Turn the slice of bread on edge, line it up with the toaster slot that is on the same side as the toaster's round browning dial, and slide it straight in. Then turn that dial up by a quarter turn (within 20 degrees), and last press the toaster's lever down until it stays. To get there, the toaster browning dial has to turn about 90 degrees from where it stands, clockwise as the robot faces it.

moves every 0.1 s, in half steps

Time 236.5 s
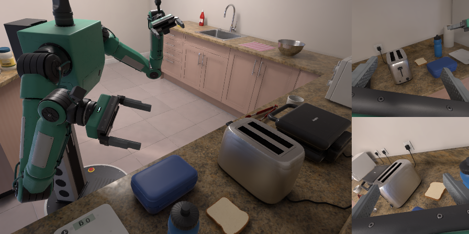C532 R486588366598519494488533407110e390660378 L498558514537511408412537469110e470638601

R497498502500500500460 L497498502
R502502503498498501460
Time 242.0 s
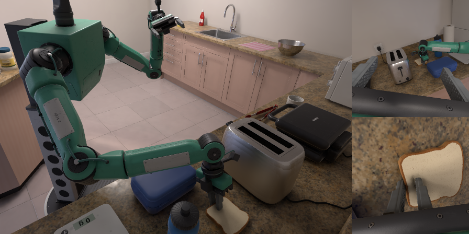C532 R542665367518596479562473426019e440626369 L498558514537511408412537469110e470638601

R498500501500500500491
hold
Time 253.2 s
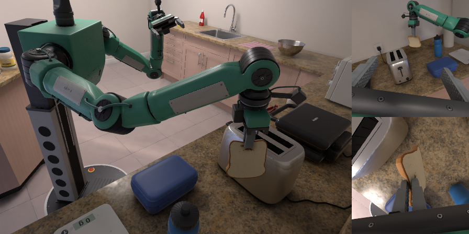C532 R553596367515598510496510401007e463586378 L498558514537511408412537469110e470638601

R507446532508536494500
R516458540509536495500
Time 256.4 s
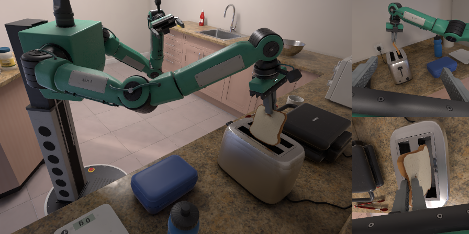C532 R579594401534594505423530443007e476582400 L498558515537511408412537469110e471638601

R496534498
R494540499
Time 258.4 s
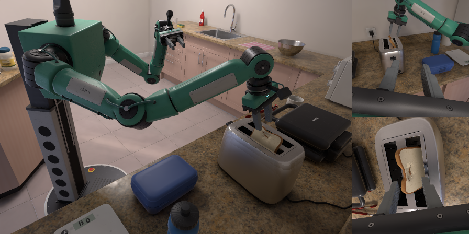C532 R576604400534594503424530443039e473593395 L507572505535518408407518468038e468645594

R442446500484488502500e483486465 L545576447500496533500
R425450498480484503500e473486450 L545576447500496533500
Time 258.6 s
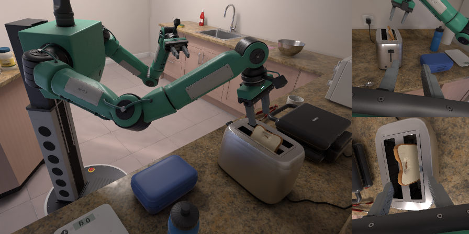C532 R570597400533594499426525437060e471592391 L514583497534524409406503466038e467648590

R416454500478482504500e466476440 L546574446500496533500
R416460500478482504500e461466437 L546576446500496533500
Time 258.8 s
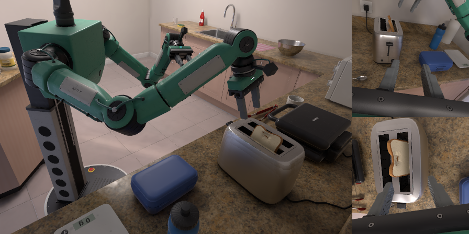C532 R561592399532594493431519430060e467590384 L520592491531528409407491465038e466650585

R425464498479484506500e462458446 L546576449500496533500
R444474500485488504500e474466464 L547576450500496533500
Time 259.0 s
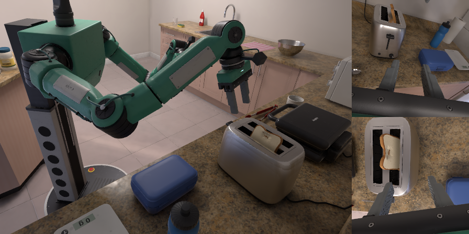C532 R553588399532594487435512425060e462586377 L525600485529532410409479464038e465652580

R466482502492492503500e485478481 L549574449500496533500
R482492504497496502500e495490494 L548574447500496533500
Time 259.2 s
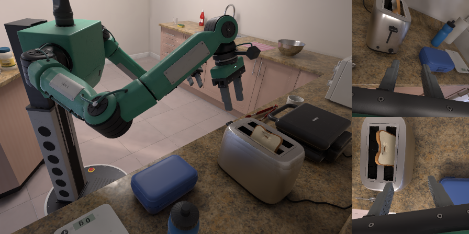C532 R549586399531594485437508423060e460584374 L531609479525535410413468463038e466652575

R494496502 L546574449500496533500
L547574450500496533500e508496445
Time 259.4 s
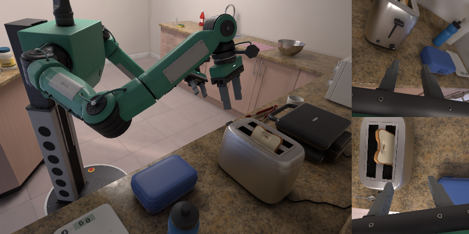C532 R549586399531594485437508422060e459583374 L536617473522538410418457462038e466652570

L546574449500496533500e510492441
L546574449502496532500
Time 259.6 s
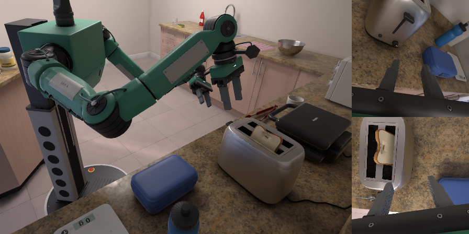C532 R549586399531594485437508422060e459583374 L542626467517541410425447461038e467652563

L546572449501496530500
L543568448499496528500
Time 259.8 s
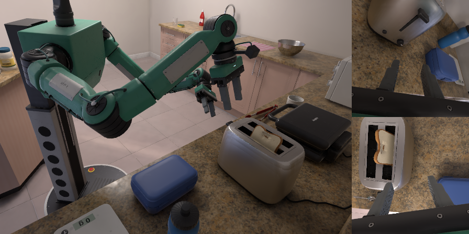C532 R549586399531594485437508422060e459583374 L547634461513543411432438460038e469649558

L539564446500496526500
L531554443500496520500
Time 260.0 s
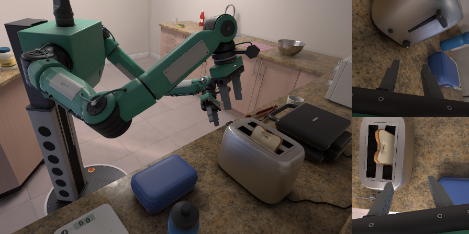C532 R549586399531594485437508422060e459583374 L552642454509544411439431460038e471646551

L522546440500496513500
L511534443
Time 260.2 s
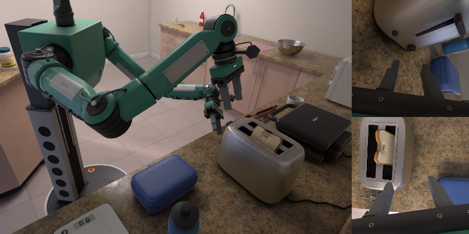C532 R549586399531594485437508422060e459583374 L554648447508544411444428459038e472643545

L505524451
L503516465
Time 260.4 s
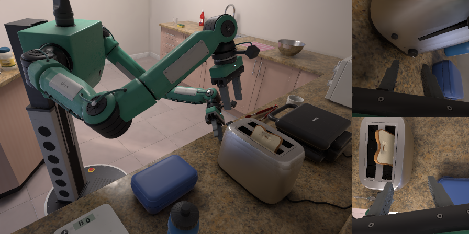C532 R549586399531594485437508422060e459583374 L555651441508544411444428459038e473641541

L501508479
hold
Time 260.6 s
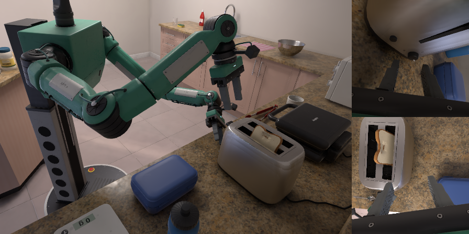C532 R549586399531594485437508422060e459583374 L555653438508544411444428459038e473640538

L498498501
hold
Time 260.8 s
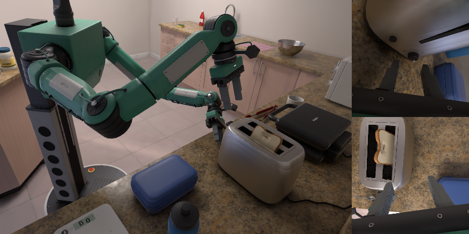C532 R549586399531594485437508422060e459583374 L556653438508544411444428459038e473640538

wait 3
L495496504
R498496504 L495494504
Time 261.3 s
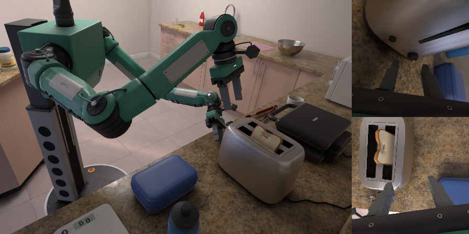C532 R549586399531594485437508422060e459583374 L555652438508544411444428459038e473640538

L497494505
R498496504 Le500494490
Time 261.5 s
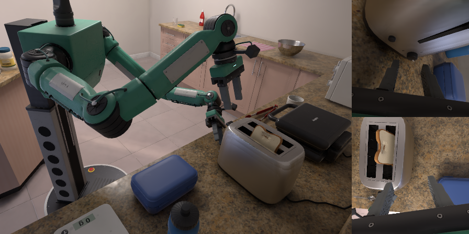C532 R549586399531594485437508422060e459583374 L555652438508544411444428459038e473640539

hold
hold
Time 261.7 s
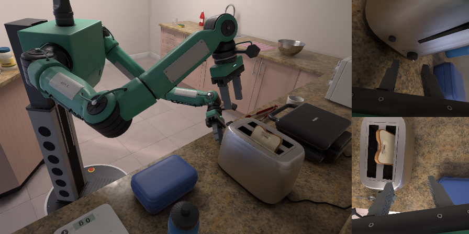C532 R549586399531594485437508422060e459583374 L555652438508544411444428459038e472640538

L498502494500500500497
L497504487
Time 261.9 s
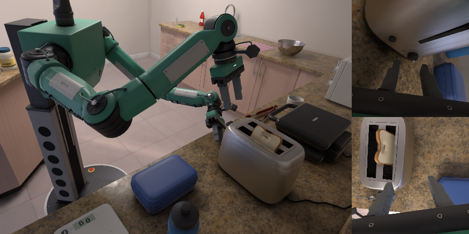C532 R549586399531594485437508422060e459583374 L555653437508544411444428459035e472640537

L496508475
L498512468502502499500
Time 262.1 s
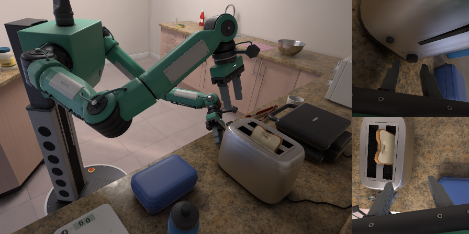C532 R549586399531594485437508422060e459583374 L555654434508544411444428459035e472639535

L499512470
L499510476500500500500
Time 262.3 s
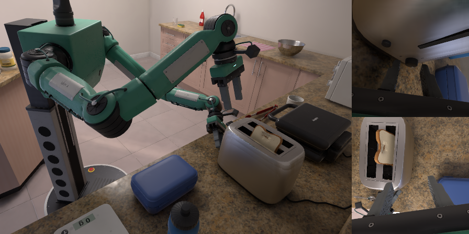C532 R549586399531594485437508422060e459583374 L555656430507545411443428459035e473636532

L498508484
L498502491
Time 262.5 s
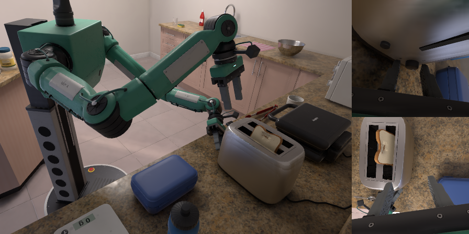C532 R549586399531594485437508422060e459583374 L556657428507545411444428459035e473634530

hold
L498496501500500500465
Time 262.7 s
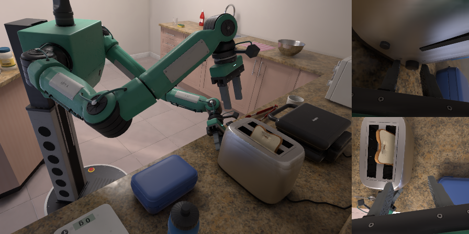C532 R549586399531594485437508422060e459583374 L556657428507545411444428459035e473634529

hold
hold
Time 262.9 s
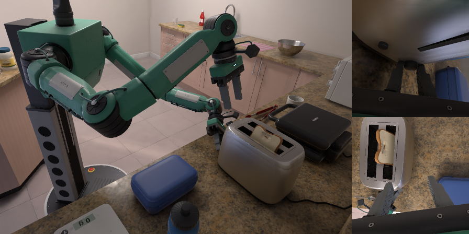C532 R549586399531594485437508422060e459583374 L555656428507545411444428459023e473634529

L500500503
L500500503502500499500
L500500503510500487500
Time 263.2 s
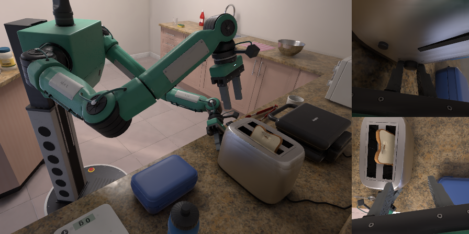C532 R549586399531594485437508422060e459583374 L555657428507545411444428459023e473633529

L500500503517500474500
L500500503521500468500
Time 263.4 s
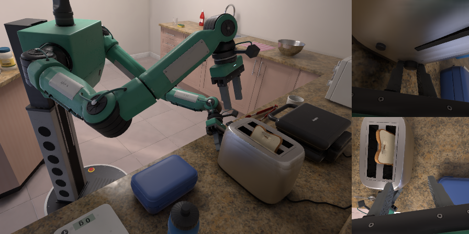C532 R549586399531594485437508422060e459583374 L556657428512550414437437454023e473635530

L500500503521500468500
L500500503522500470500
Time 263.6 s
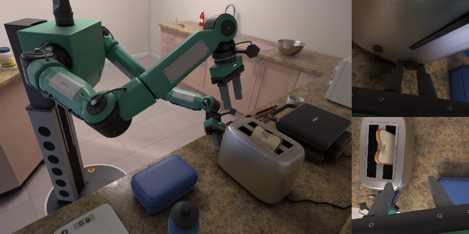C532 R549586399531594485437508422060e460583374 L556657428518556419431449449023e473635532

L498500501521500471500
L498500501519502470500e500504500
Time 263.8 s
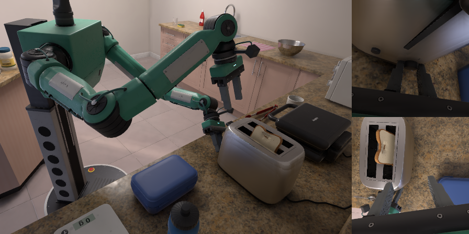C532 R549586399531594485437508422060e460583374 L556657428525560424426461445023e474636533

L498500501521502468500
L498500501522502470500e511490511
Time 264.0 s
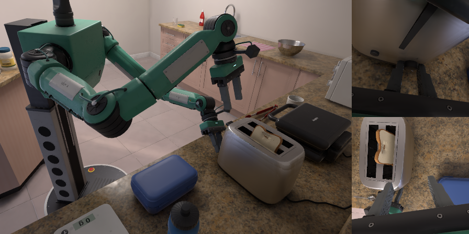C532 R549586399531594485437508422060e460583374 L556657429532562429422475443023e473637534

L498500501522502470500
L497500502522502470500e514484512
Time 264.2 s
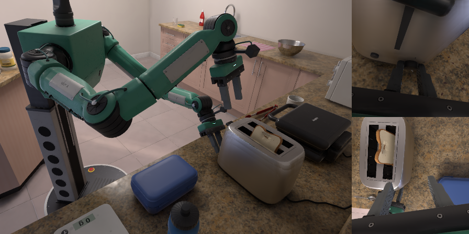C532 R549586399531594485437508422060e460583374 L556657429540564434420489441023e475636536

L497500502521502471500e521476514
L497500502521502471500e519476511
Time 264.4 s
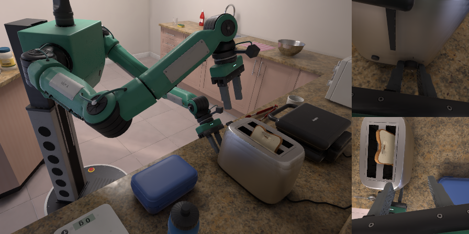C532 R549586399531594485437508422060e460583374 L556657429548564440420504440023e477634538

L497500502521502471500e523470507
L496500501522502473500e526460507
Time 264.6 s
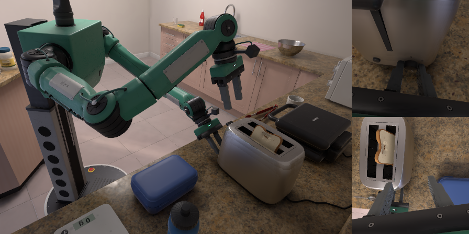C532 R549586399531594485437508422060e460583374 L557657429555563445421517441023e479631539

L496500501523502471500e520466500
L496500501523504471500e518466496
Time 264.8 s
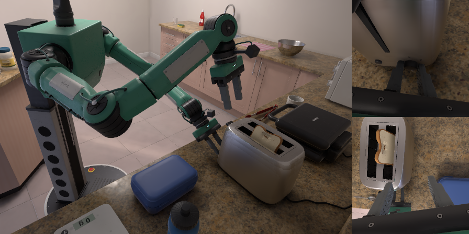C532 R549586399531594485437508422060e460583374 L557657429560561449423528443023e481627540

L496502501523504471500e518460494
L496502501523502471500e517454489
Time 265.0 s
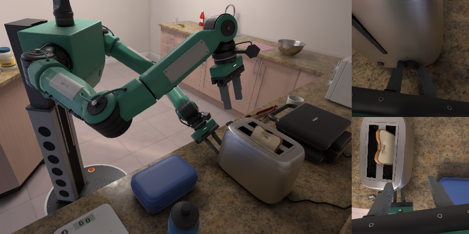C532 R549586399531594485437508422060e460583374 L557656429569557455428545447023e483623540

L496502501522502473500e519444485
L496502501522502473500e523424477
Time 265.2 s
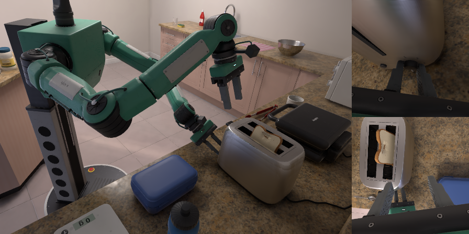C532 R549586399531594485437508422060e459583374 L557656429575552460434557451023e486617539

L496502501521502476500e519418470
L497504502515502486500e509448475
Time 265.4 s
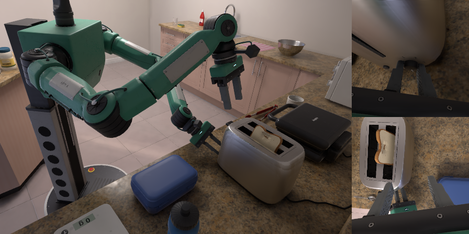C532 R549586399531594485437508422060e459583374 L557656429581547464441567456023e488608536

hold
hold
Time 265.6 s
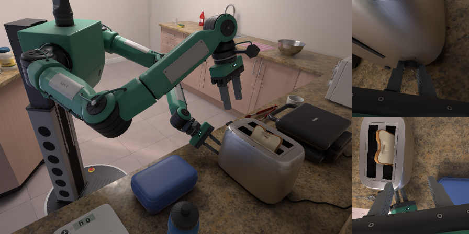C532 R549586399531594485437508422060e460583374 L557656429582545464442570457023e488606535

hold
L496504501501500502515
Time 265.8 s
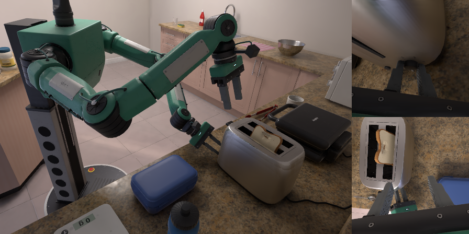C532 R549586399531594485437508422060e460583374 L557656429582545464442570458023e488606535

hold
L496498501
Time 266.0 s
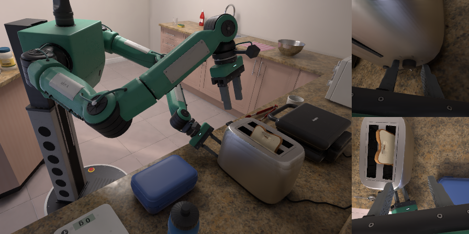C532 R549586399531594485437508422060e460583374 L557657429581546465442570458038e488606535

hold
L492492506
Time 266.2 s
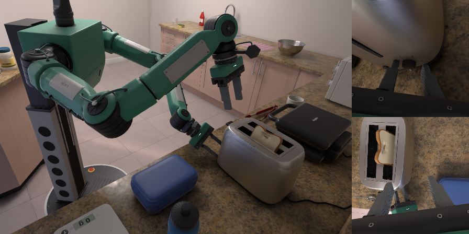C532 R549586399531594485437508422060e460583374 L557657429581546465442570458038e488606535

L483488511
L477480516498500504500
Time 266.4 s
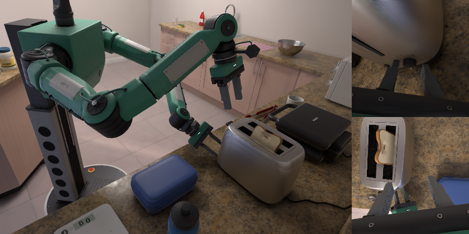C532 R549586399531594485437508422060e460583374 L555656430581546465442570458038e489605537

L475468517497498510500
L484456522496496518500
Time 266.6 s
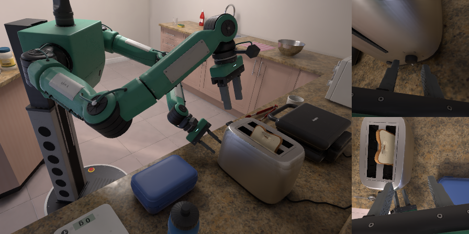C532 R549586399531594485437508422060e460583374 L553653432580549465440567457038e490604540

L496448521494496528500
L507444522493494533462
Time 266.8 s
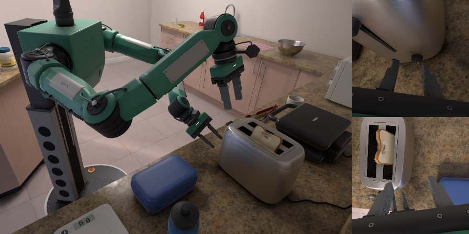C532 R549586399531594485437508422060e460583374 L552647434575556465434560455038e492600543

L510442520493494536500
L509440521493494536500
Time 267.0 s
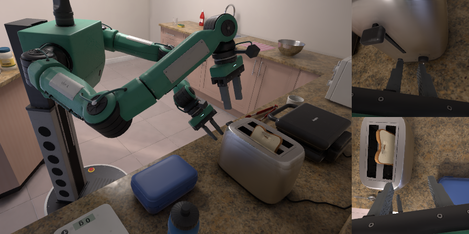C532 R549586399531594485437508422060e460583374 L553643435570562465429552452024e493595545

L506440521493494536500
L509438521492494535500
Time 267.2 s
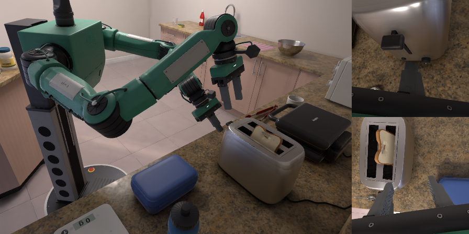C532 R549586399531594485437508422060e459583374 L554635438559572464423537449000e494592547

L509440521490494536500
L511442514492492535500
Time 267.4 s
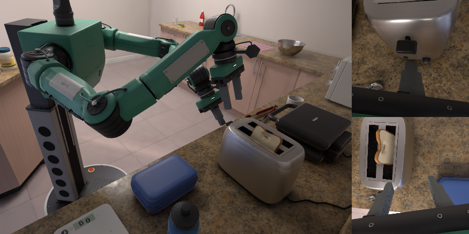C532 R549586399531594485437508422060e459583374 L556628440549578462420525446000e494589548

L512450503495494532500
L516462485494496528500
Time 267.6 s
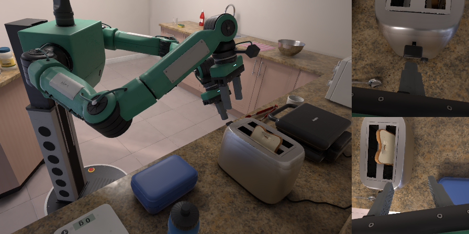C532 R549586399531594485437508422060e459583374 L557623440540583462419513444000e494586545

L522476470494496522500
L518496471497496515500
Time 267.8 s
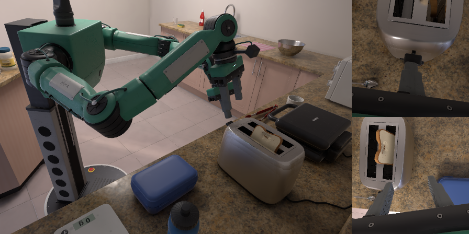C532 R549586399531594485437508422060e459583374 L560620437532586460418504442000e492584537

L508518484499498508500
L502536496
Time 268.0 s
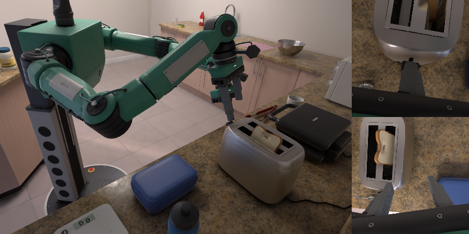C532 R549586399531594485437508422060e459583374 L561622434529587460419500442000e491585532

L500544503
L498548504
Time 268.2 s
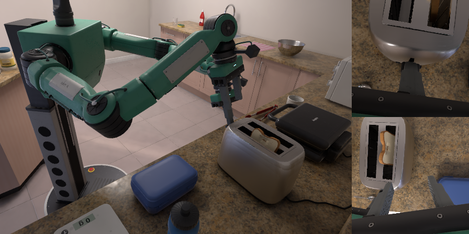C532 R549586399531594485437508422060e460583374 L561627434529587460419500442000e490587532

L498548504
L498550504500498500500
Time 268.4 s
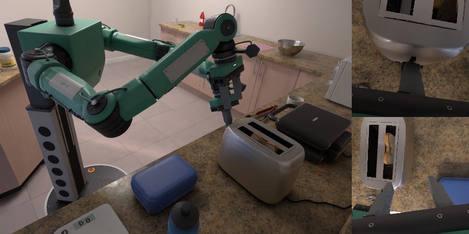C532 R549586399531594485437508422060e460583374 L561632434529587460419500442000e490590532

L497550505
L497544505500500500500
